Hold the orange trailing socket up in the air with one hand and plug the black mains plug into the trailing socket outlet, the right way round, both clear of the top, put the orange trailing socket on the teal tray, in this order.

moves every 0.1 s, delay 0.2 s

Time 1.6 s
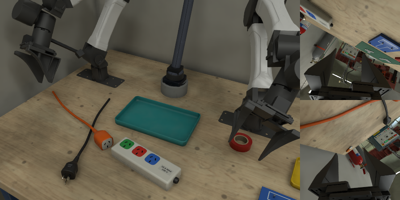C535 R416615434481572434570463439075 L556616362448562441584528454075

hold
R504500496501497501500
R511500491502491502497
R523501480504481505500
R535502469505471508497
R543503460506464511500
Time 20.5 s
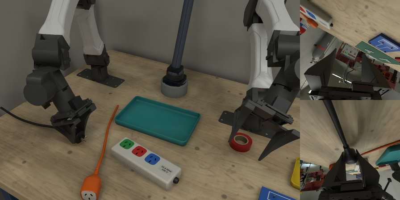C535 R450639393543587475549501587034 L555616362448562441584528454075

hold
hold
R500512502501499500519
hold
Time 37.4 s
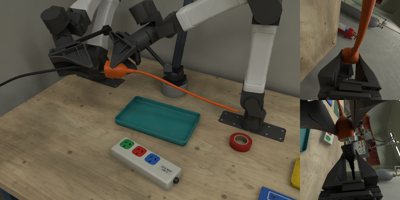C535 R463592412542524412492405470031 L474591411426525438493405469041

R540492522499477495500 L466483539514520514500
R546490528499473493500 L459480547516524517500
R555489535499468492500 L453476555519529519500
R562489542499463491500 L447473564522533522500
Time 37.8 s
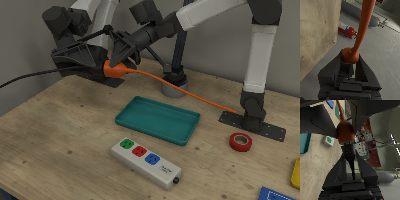C535 R465592413545523414492405470031 L473591412424525440493405469041

R566488548499459490500 L442470571524536523500
R568487553499456489500 L438468576525539525500
R568487554 L437467577
R566487554499456489500 L437467577
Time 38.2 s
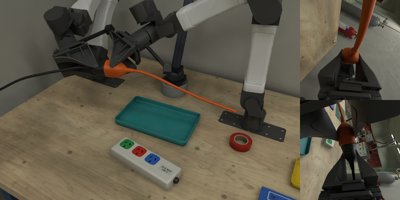C535 R467592413546523414491405470031 L473591412424525440493405468041

R563489551499457489500 L439469574525538524500
R559490547499461490500 L443471569523535523500
R551492538500468492500 L451476557520529519500
R541494528500475494500 L460481543516521515500
R529496518500483496500 L471486531511515511500
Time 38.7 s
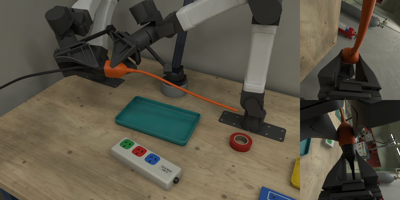C535 R467592412545524414492405470031 L474591412425525439493405469041

R517497509499491498500 L482490518506508508500
R505498501499499499500 L495492506501501504500
R493499495499505501500 L505493496497496501500
R490500494499507502500 L507494494497496500500
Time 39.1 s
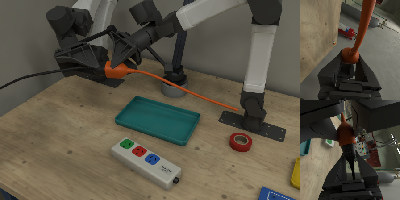C535 R467592412543524413492405470031 L475591411426526437492405470041

R491500495
R495500497499503501500 L502494498498498502500
R499499500499501500500 L498493501500500503500
R500499500499500500500 L498493501500500503500
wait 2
R499500500499501500523
L498493501
hold
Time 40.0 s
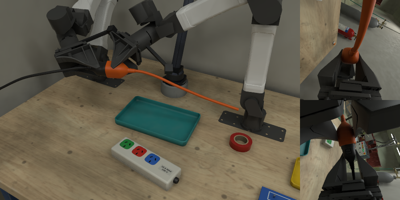C535 R466592411542524413492405470037 L475591411427526437493405470041

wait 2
R499499501
R498498504
R496496513
R493495523 L499493501501500503500
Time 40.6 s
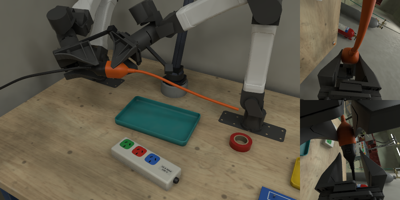C535 R466592412542524412492405470054 L475591411427526437493405470041

R492493534 L505494499504501502500
R493491542 L513496497509503501500
R494488545501499500500 L527496495517505500500
R496483542 L537496492523506499500
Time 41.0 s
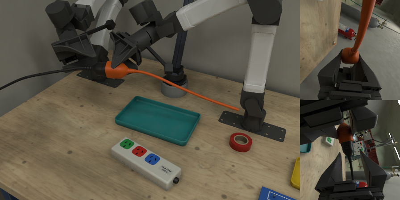C535 R463589421541523412492405471054 L476592411427528438491406468041

R499484528 L541498491527507497500
R502489513 L538502493528507495500
L534505496528507493500
R502495502 L530507498527508492500
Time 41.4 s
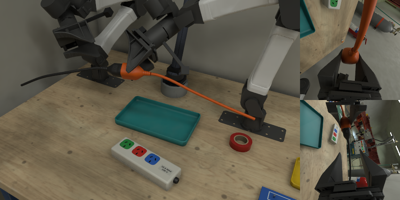C535 R461586434541525412491405469054 L487593409423546455484418445041

L526504500527508491500
L522500503527508492500
L516496506527508493500
L510495508526507494500
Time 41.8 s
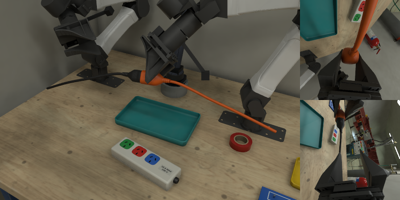C535 R461585435541525412492405469054 L501600409431571489463452420041

L504504510524507494500
L499521510521507493500
L496538508515506495500
L496551506509504497500
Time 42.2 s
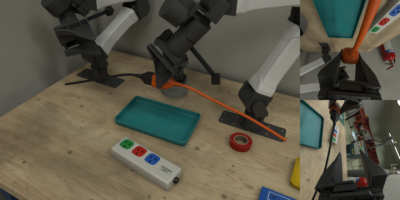C535 R461585435541525412492405469054 L507604412441578522452488413041

L497556503505502499500
L496552501
L496539499
L496522499
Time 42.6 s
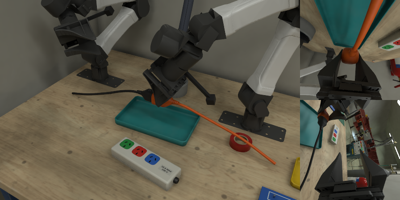C535 R461585435541525412492405469054 L507621414448579532448501414041

L495509499
hold
hold
hold
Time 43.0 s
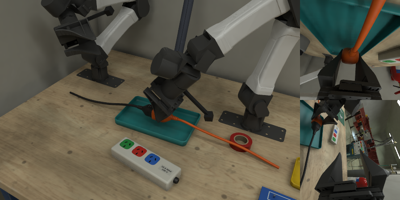C535 R461585435541525412492405469054 L507633414447579532448500414041

L496502501501502503500
L496505501
L496510501
L496513501501502504500
L495514500
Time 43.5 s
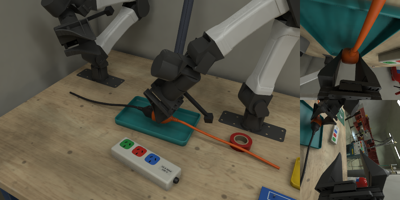C535 R461585435541525412492405469054 L507634414448579533448500415041

L495513499502502504500
L496510500
L499507500
L500505500
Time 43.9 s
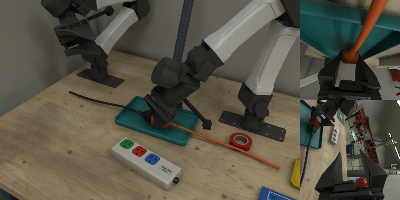C535 R461585435541525412492405469054 L506639414445576534447500415041

hold
L501505500500501500521
hold
hold
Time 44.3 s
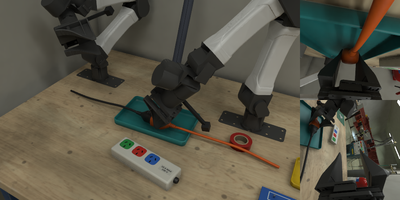C535 R461585435541525412492405469054 L506639414445576535447499416041

hold
hold
L501503500
L501500500
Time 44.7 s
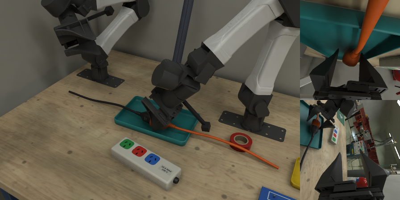C535 R461585435541525412492405469054 L506639414445576535446499416062

L502490499
L503478497
L505463494500500501500
L508453491
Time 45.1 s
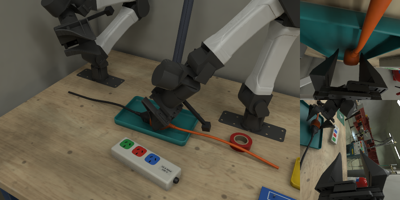C535 R461585435541525412492405469054 L507639414446576535446500416062

L515448488
L521449486
L523457487
L520466490
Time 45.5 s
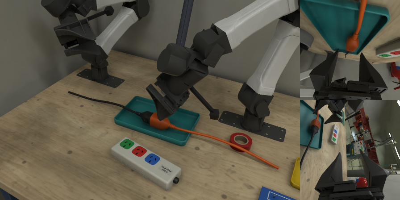C535 R461585435541525412492405469054 L512622410445577534447500415062

L512479494
L505488498
L501493500
hold
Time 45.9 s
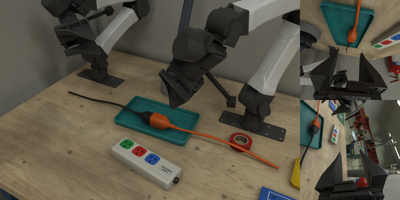C535 R461585435541525412492405469054 L518612406446577534447500415062

hold
hold
hold
hold
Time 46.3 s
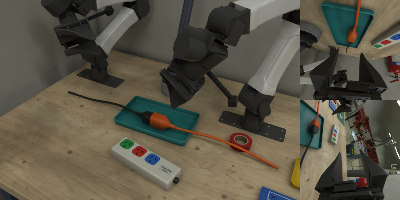C535 R461585435541525412492405470054 L519612406446577534447500415062

hold
hold
hold
hold
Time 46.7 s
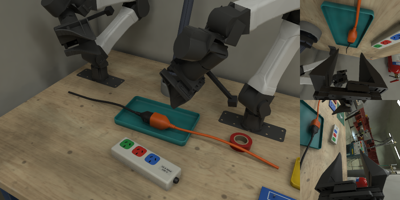C535 R461585435541525412492405470054 L519612406446577534447500415062

done
